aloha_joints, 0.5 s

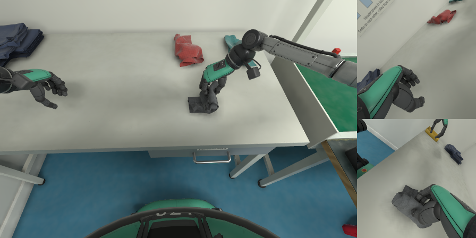R joints 74 45 -81 81 102 -62 -58, 523 -156 841, -1 -10 -100, 8 99 -10, 7, tips 15 39 124, 22 62 124, 4 60 126, -13 57 122, -28 58 109. L joints 94 90 -103 116 69 -42 24, 468 362 905, 0 0 -100, -98 18 0, 36, tips 15 -21 124, 21 -72 125, 4 -73 125, -12 -73 122, -28 -75 109. Torso joints 266. Base. Head -3 52. Camera 118 -4 1306, 54 -3 -84, -5 -100 1
[1.643, 1.563, -1.799, 2.018, 1.197, -0.728, 0.427, 0.38, 0.015, -0.021, 0.124, 0.021, -0.072, 0.125, 0.004, -0.073, 0.125, -0.012, -0.073, 0.122, -0.028, -0.075, 0.109, 1.287, 0.782, -1.412, 1.406, 1.787, -1.086, -1.015, 0.07, 0.015, 0.039, 0.124, 0.022, 0.062, 0.124, 0.004, 0.060, 0.126, -0.013, 0.057, 0.122, -0.028, 0.058, 0.109, 0.266, 0.000, 0.000, 0.000, -0.051, 0.901]

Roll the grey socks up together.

[1.643, 1.563, -1.799, 2.017, 1.197, -0.727, 0.427, 0.38, 0.015, -0.021, 0.125, 0.021, -0.073, 0.125, 0.004, -0.072, 0.125, -0.012, -0.073, 0.122, -0.028, -0.075, 0.109, 1.426, 0.595, -1.531, 1.397, 1.570, -1.260, -0.813, 0.00, 0.019, 0.068, 0.109, 0.021, 0.048, 0.120, 0.005, 0.050, 0.121, -0.012, 0.057, 0.122, -0.028, 0.058, 0.109, 0.266, 0.000, 0.000, 0.000, -0.053, 0.901]
